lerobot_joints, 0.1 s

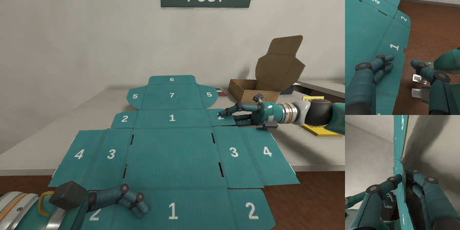R joints 36 43 -27 67 135 -64 58, 525 -169 869, 22 96 -16, 39 -24 -89, 0, tips 0 -8 145, 12 8 146, -12 6 146. L joints 11 51 -40 126 70 -42 49, 268 59 796, 13 -81 -58, -99 -15 0, 36, tips 0 26 145, 12 -25 146, -12 -27 147. Torso joints 480. Base. Head 0 30. Camera 198 0 1059, 87 0 -50, 0 -100 0
{"right_j1.pos": 35.9, "right_j2.pos": 43.4, "right_j3.pos": -27.0, "right_j4.pos": 66.8, "right_j5.pos": 135.1, "right_j6.pos": -64.3, "right_j7.pos": 58.4, "right_grip.pos": 0, "right_thumb_x.pos": 0.0, "right_thumb_y.pos": -7.5, "right_thumb_z.pos": 144.8, "right_index_x.pos": 11.5, "right_index_y.pos": 7.6, "right_index_z.pos": 146.2, "right_middle_x.pos": -11.5, "right_middle_y.pos": 5.7, "right_middle_z.pos": 146.3, "left_j1.pos": 10.8, "left_j2.pos": 51.4, "left_j3.pos": -39.9, "left_j4.pos": 126.3, "left_j5.pos": 70.3, "left_j6.pos": -42.2, "left_j7.pos": 48.7, "left_grip.pos": 28, "left_thumb_x.pos": 0.0, "left_thumb_y.pos": 26.4, "left_thumb_z.pos": 145.1, "left_index_x.pos": 11.5, "left_index_y.pos": -25.1, "left_index_z.pos": 146.3, "left_middle_x.pos": -11.5, "left_middle_y.pos": -27.4, "left_middle_z.pos": 147.5, "t1.pos": 480.1, "forward.pos": 0.0, "left.pos": 0.0, "turn_left.pos": 0.0, "pan.pos": -0.1, "tilt.pos": 30.1}

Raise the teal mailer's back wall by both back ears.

{"right_j1.pos": 36.0, "right_j2.pos": 43.3, "right_j3.pos": -27.0, "right_j4.pos": 66.8, "right_j5.pos": 135.1, "right_j6.pos": -64.4, "right_j7.pos": 58.4, "right_grip.pos": 0, "right_thumb_x.pos": 0.0, "right_thumb_y.pos": 19.5, "right_thumb_z.pos": 127.8, "right_index_x.pos": 11.5, "right_index_y.pos": -12.2, "right_index_z.pos": 136.1, "right_middle_x.pos": -11.5, "right_middle_y.pos": -15.9, "right_middle_z.pos": 134.4, "left_j1.pos": 13.0, "left_j2.pos": 55.3, "left_j3.pos": -35.6, "left_j4.pos": 129.3, "left_j5.pos": 74.5, "left_j6.pos": -45.0, "left_j7.pos": 53.4, "left_grip.pos": 28, "left_thumb_x.pos": 0.0, "left_thumb_y.pos": 26.7, "left_thumb_z.pos": 145.2, "left_index_x.pos": 11.5, "left_index_y.pos": -25.5, "left_index_z.pos": 146.1, "left_middle_x.pos": -11.5, "left_middle_y.pos": -25.4, "left_middle_z.pos": 146.4, "t1.pos": 480.3, "forward.pos": 0.0, "left.pos": -0.1, "turn_left.pos": 0.0, "pan.pos": -0.1, "tilt.pos": 30.1}
